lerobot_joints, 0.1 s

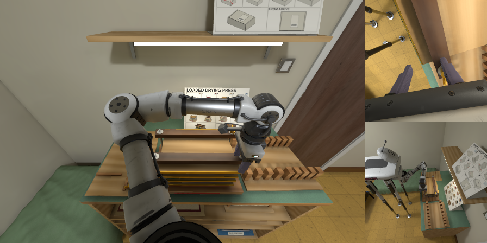R joints -32 107 73 128 -114 -93 -2, 523 -205 212, 0 1 -100, 99 -12 0, 60. Torso joints 670. Base. Head 0 39. Camera 255 0 613, 78 0 -63, 0 -100 0
{"j1.pos": -32.3, "j2.pos": 107.2, "j3.pos": 73.0, "j4.pos": 127.8, "j5.pos": -114.2, "j6.pos": -92.6, "j7.pos": -1.7, "grip.pos": 54, "t1.pos": 669.6, "forward.pos": 0.0, "left.pos": 0.0, "turn_left.pos": 0.0, "pan.pos": 0.0, "tilt.pos": 39.0}

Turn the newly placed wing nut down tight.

{"j1.pos": -27.9, "j2.pos": 108.7, "j3.pos": 76.1, "j4.pos": 122.3, "j5.pos": -113.3, "j6.pos": -91.6, "j7.pos": -8.1, "grip.pos": 55, "t1.pos": 669.5, "forward.pos": 0.1, "left.pos": 0.0, "turn_left.pos": 0.0, "pan.pos": 0.0, "tilt.pos": 39.0}
